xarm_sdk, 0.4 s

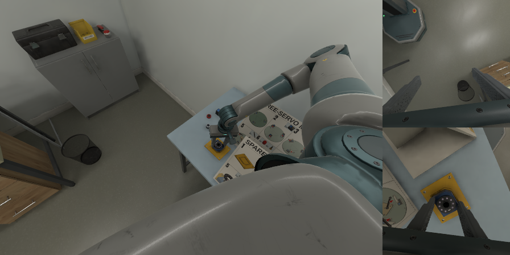R 375 -320 50, 0 0 -100, 37 93 0, 57. L 466 530 433, 0 0 -100, 0 100 0, 128. Base. Head -25 57. Camera 117 -29 781, 49 -23 -84, -43 -90 0
right.set_servo_cartesian([374.8, -320.2, 49.8, -179.9, 0.0, 158.2])
right.set_gripper_position(375)
left.set_servo_cartesian([466.1, 529.7, 433.1, -179.9, -0.1, -180.0])
left.set_gripper_position(850)
base.move(0.0, 0.0, 0.0)
head.move(-25.2, 57.3)

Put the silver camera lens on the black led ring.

right.set_servo_cartesian([378.7, -320.8, 57.9, -179.9, 0.1, 158.2])
right.set_gripper_position(389)
left.set_servo_cartesian([466.2, 529.6, 433.0, -179.9, -0.1, -180.0])
head.move(-25.1, 57.3)
